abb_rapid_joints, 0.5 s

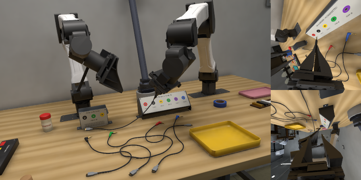R joints 8 -30 131 61 38 -70, 233 -166 140, 8 81 -58, -100 7 -4, 35. L joints 44 34 72 77 49 -7, 248 -29 108, -49 -44 -75, 58 49 -66, 3. Camera 907 -266 329, -93 22 -28, 25 96 -9
T_ROB_R: MoveAbsJ [7.6,-30.3,131.3,61.1,37.6,-70.3], vmax, fine, tool0;
T_ROB_R: g_MoveTo 35.3;
T_ROB_L: MoveAbsJ [43.8,34.2,72.4,77.1,49.1,-7.1], vmax, fine, tool0;
T_ROB_L: g_MoveTo 3.4;

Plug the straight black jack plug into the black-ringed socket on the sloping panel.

T_ROB_R: MoveAbsJ [12.3,-20.3,127.3,68.7,36.5,-84.4], vmax, fine, tool0;
T_ROB_L: MoveAbsJ [44.0,32.9,76.5,74.0,48.8,-6.8], vmax, fine, tool0;
T_ROB_L: g_MoveTo 0.0;
